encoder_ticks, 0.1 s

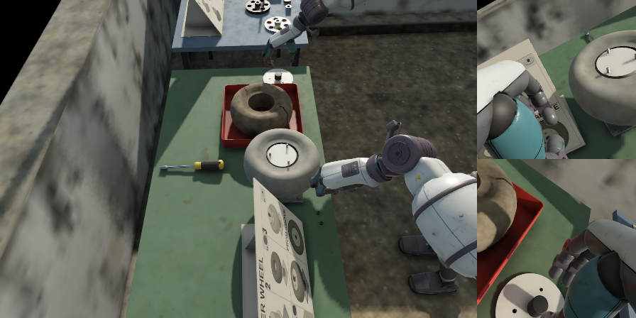R joints 113 75 -106 94 67 -36 32, 747 -536 87, 0 0 -100, 100 1 0, 47, tips 21 24 153, 33 92 154, 9 92 155. L joints 104 62 -81 131 50 -73 77, 639 172 218, 0 -14 -99, -100 -2 0, 6, tips 24 -40 133, 27 -77 135, 8 -54 93. Torso joints 425. Base. Camera 836 691 1043, 6 -60 -80, -100 -3 -4
3339,2903,845,3121,2814,1641,2412,47,21,24,153,33,92,154,9,92,155,3232,2753,1126,3534,2612,1218,2920,6,24,-40,133,27,-77,135,8,-54,93,425,0,0,2048

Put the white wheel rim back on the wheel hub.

3336,2902,844,3118,2815,1646,2408,47,21,24,153,33,92,154,9,91,155,3232,2753,1126,3533,2612,1218,2920,5,25,-40,133,27,-77,135,8,-54,93,425,0,0,2048
